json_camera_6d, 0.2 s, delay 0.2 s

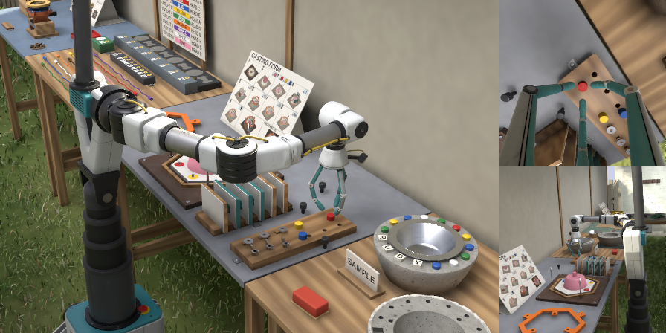R 241 121 2062, 1 88 47, -60 38 -70, 38, tips 0 -25 199, 22 12 199, -22 12 199. Base. Camera 1138, -1 -88 -47
{"arm": {"position": [0.241, 0.121, 2.062], "rotation": [0.800, 0.277, -0.533, -0.601, 0.379, -0.704], "gripper": 0.038, "thumb": [0.000, -0.025, 0.199], "index": [0.022, 0.012, 0.199], "middle": [-0.022, 0.012, 0.199]}, "base": [0.000, 0.000, 0.000]}

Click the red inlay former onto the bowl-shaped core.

{"arm": {"position": [0.241, 0.142, 2.072], "rotation": [0.799, 0.277, -0.533, -0.601, 0.380, -0.704], "gripper": 0.038, "thumb": [0.000, -0.025, 0.199], "index": [0.022, 0.012, 0.199], "middle": [-0.021, 0.012, 0.199]}, "base": [0.000, 0.000, 0.000]}
